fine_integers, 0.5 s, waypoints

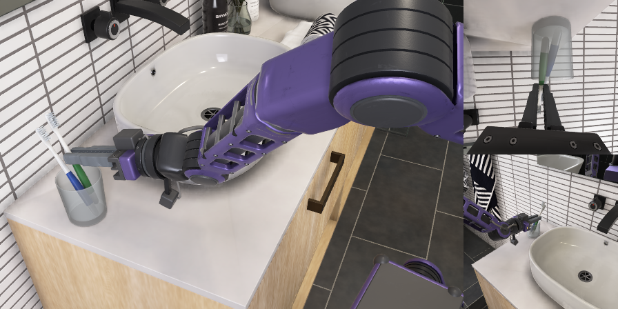R 742 214 109, 94 25 -24, -23 97 12, 9. Camera 177 585 602, 44 -65 -62, -83 -56 0
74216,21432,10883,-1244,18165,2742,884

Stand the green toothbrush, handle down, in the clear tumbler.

74175,21487,10304,-1252,18183,2740,2284
